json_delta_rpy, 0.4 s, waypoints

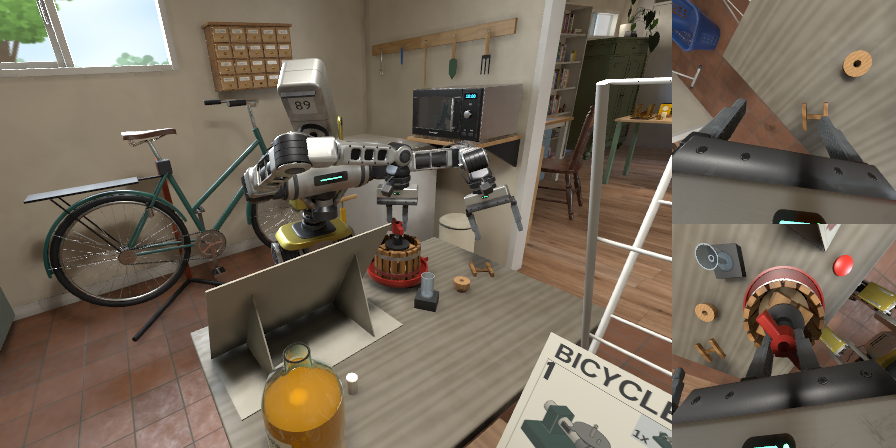R 329 103 173, 1 -1 -100, -64 -77 0, 29. L 477 342 154, 40 12 -91, -73 -56 -39, 100. Base. Camera 1083 -423 570, -84 37 -39, 43 90 -6

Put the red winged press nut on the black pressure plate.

{"right": {"grip": 0.78}, "left": {"position": {"x": -0.1, "y": -0.3, "z": 0.0}}}
